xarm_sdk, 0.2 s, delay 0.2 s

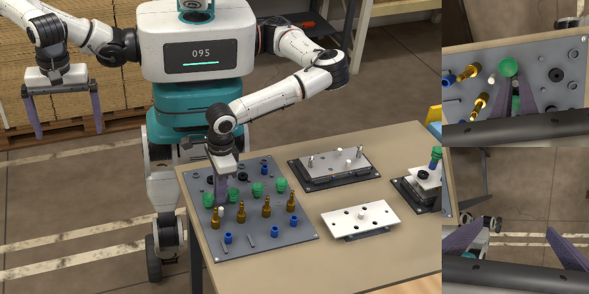R 370 -348 256, 0 0 -100, 0 -100 0, 128. L 421 9 27, 0 0 -100, -99 -13 0, 13. Base. Camera 1365 -159 991, -76 14 -64, 17 99 1
right.set_servo_cartesian([370.0, -348.3, 255.6, -180.0, 0.0, 0.0])
right.set_gripper_position(850)
left.set_servo_cartesian([420.9, 9.4, 27.5, 180.0, 0.0, -82.3])
left.set_gripper_position(84)
base.move(0.0, 0.0, 0.0)

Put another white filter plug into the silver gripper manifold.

right.set_servo_cartesian([369.8, -348.3, 255.7, -180.0, 0.0, 0.0])
left.set_servo_cartesian([411.4, 39.1, 81.9, 180.0, 0.0, -82.3])
left.set_gripper_position(3)
base.move(0.0, -0.1, 0.0)
